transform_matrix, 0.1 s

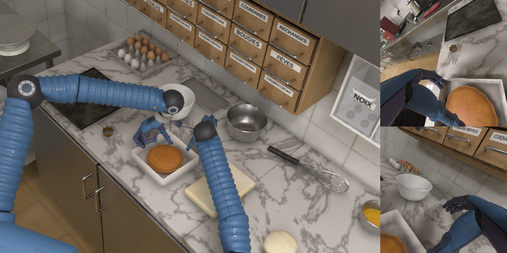R 924 258 109, 6 37 -93, 93 31 19, 116, tips 15 -27 139, 23 111 142, 6 111 142, -11 112 137. L 776 328 109, 17 -17 -97, 68 -69 24, 90, tips 15 11 144, 23 -93 142, 6 -94 142, -8 -31 71. Camera -82 -590 1430, 54 48 -70, 72 -69 9
right matrix: -0.352 0.934 0.065 0.924 0.877 0.305 0.371 0.258 0.326 0.188 -0.926 0.109; gripper: 0.116; thumb: 0.015 -0.027 0.139; index: 0.023 0.111 0.142; middle: 0.006 0.111 0.142; ring: -0.011 0.112 0.137
left matrix: 0.710 0.683 0.170 0.776 0.704 -0.690 -0.168 0.328 0.002 0.239 -0.971 0.109; gripper: 0.090; thumb: 0.015 0.011 0.144; index: 0.023 -0.093 0.142; middle: 0.006 -0.094 0.142; ring: -0.008 -0.031 0.071

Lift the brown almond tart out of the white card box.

right matrix: -0.352 0.934 0.065 0.925 0.877 0.305 0.371 0.258 0.326 0.187 -0.926 0.090
left matrix: 0.710 0.686 0.159 0.778 0.704 -0.692 -0.162 0.328 -0.001 0.227 -0.974 0.088; index: 0.024 -0.092 0.142; middle: 0.006 -0.093 0.142; ring: -0.008 -0.031 0.070
